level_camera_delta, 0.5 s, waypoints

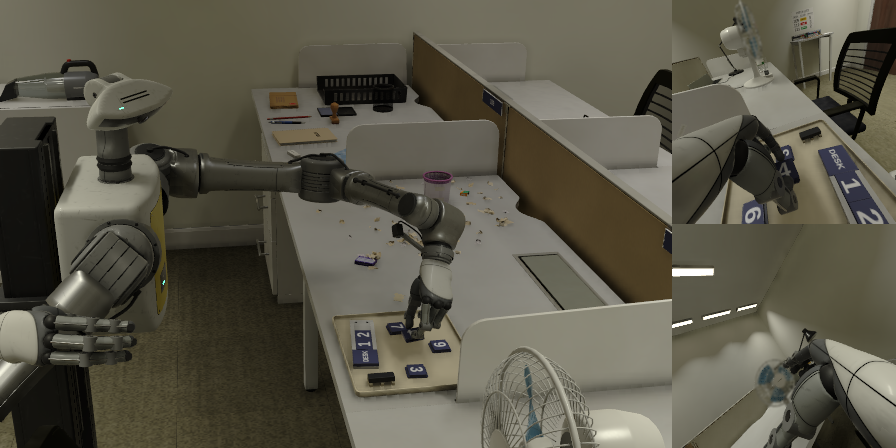R -285 565 1009, 91 18 38, 42 -31 -85, 104, tips 9 -10 133, 25 112 135, 7 113 135, -11 113 131. L 156 861 1528, -35 93 -8, -20 1 98, 13, tips 17 -32 123, 17 -74 124, 7 -48 70, -11 -46 63. Base. Camera 920, 0 38 92, 100 -1 0

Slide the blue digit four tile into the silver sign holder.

R500500500t500500500i500500500r500500500 L466507535501570502487t500494499i501506498m500500500r500500500 B500500500
